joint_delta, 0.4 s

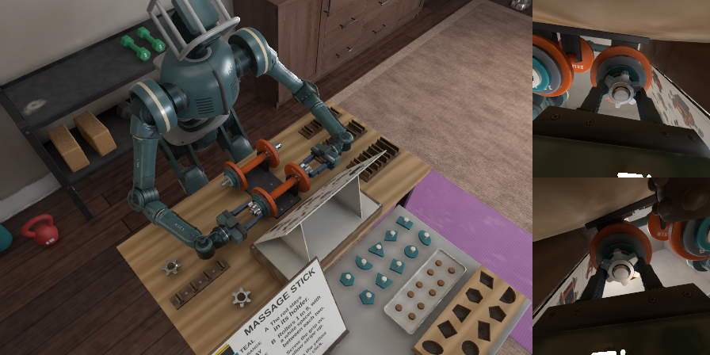R joints 16 31 -18 82 -56 79 -83, 442 -134 80, 0 100 0, -99 0 12, 52. L joints 20 36 -27 81 131 -75 80, 445 130 80, -1 -100 0, 99 -1 11, 52. Torso joints 352. Base. Camera 1030 -569 1216, -46 39 -79, 67 74 -3

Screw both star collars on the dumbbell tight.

R523557416505577445995491 L478449579498427456001490 B500500500
